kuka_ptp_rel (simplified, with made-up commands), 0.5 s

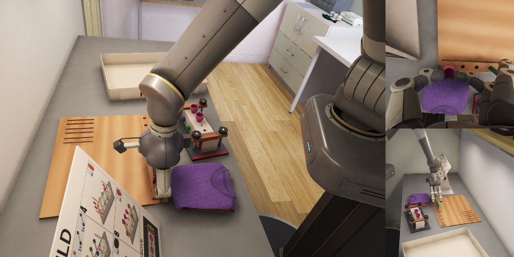R joints -48 39 -32 122 31 34 41, 484 154 56, 2 -2 -100, 46 -89 2, 18, tips 0 -23 158, 30 114 166, 0 18 160, -30 113 166. Torso joints 772. Camera 367 574 588, 10 -77 -62, -96 -23 14

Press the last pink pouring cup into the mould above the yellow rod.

PTP_REL {A1 7.10, A2 -12.57, A3 0.49, A4 6.97, A5 -14.29, A6 0.82, A7 -22.86}
GRIP(2.4)
SET_thumb({thumb_x 0.0, thumb_y 1.2, thumb_z 0.0})
SET_index({index_x 0.0, index_y -2.7, index_z 2.7})
SET_ring({ring_x 0.0, ring_y -11.8, ring_z 6.8})
